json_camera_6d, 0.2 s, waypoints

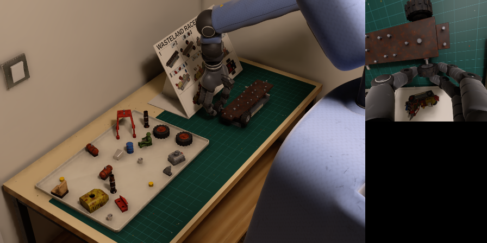R 128 -64 1929, 12 71 70, -73 54 -42, 35, tips 0 -30 176, 15 35 178, -15 19 175. Base. Camera 1151, -1 -80 -59
{"arm": {"position": [0.128, -0.064, 1.929], "rotation": [0.671, 0.464, -0.579, -0.733, 0.536, -0.420], "gripper": 0.035, "thumb": [0.000, -0.030, 0.176], "index": [0.015, 0.035, 0.178], "middle": [-0.015, 0.019, 0.175]}, "base": [0.000, 0.000, 0.000]}

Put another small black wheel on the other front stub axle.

{"arm": {"position": [0.129, -0.064, 1.927], "rotation": [0.658, 0.460, -0.596, -0.743, 0.529, -0.411], "gripper": 0.020, "thumb": [0.000, -0.019, 0.173], "index": [0.015, 0.018, 0.174], "middle": [-0.015, 0.020, 0.175]}, "base": [0.000, 0.000, 0.000]}
